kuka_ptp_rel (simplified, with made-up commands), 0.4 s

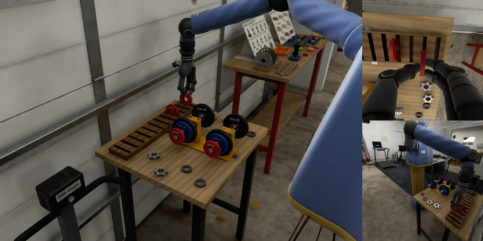R joints 106 24 -129 70 -64 23 -144, 963 -286 127, 1 0 -100, 18 -98 0, 6, tips 0 -15 176, 15 13 178, -15 14 178. Torso joints 736. Base. Camera -74 807 831, 61 -62 -50, -71 -70 1

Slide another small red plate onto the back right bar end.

PTP_REL {A1 4.19, A2 9.13, A3 2.30, A4 20.66, A5 -1.00, A6 -7.75, A7 9.20}
GRIP(0.0)
